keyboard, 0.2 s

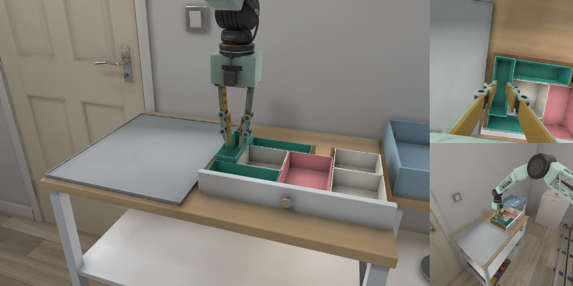R 55 403 887, 0 100 1, 94 0 -35, 33. Base. Camera 493, 0 43 90, 100 1 0

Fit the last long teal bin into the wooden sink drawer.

> f10 x1
